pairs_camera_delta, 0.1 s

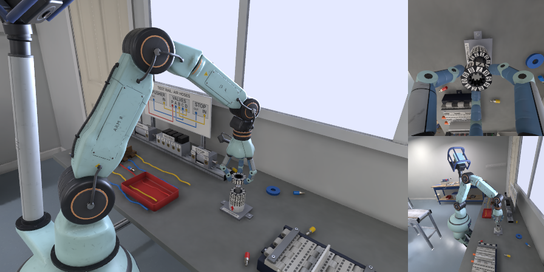R 120 141 945, -2 92 39, 97 -8 24, 48, tips 0 -31 146, 28 16 146, -29 17 146. Base. Camera 655, 2 -92 -40

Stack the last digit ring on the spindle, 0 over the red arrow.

position x=+3 y=-3 z=+7 rotation rx=+0.2 ry=+2.1 rz=+0.2 grip=-15 thumb thumb_x=+0 thumb_y=+15 thumb_z=-5 index index_x=-20 index_y=-11 index_z=-9 middle middle_x=+20 middle_y=-11 middle_z=-8 | base forward=+0 left=+0 turn_left=+0.0
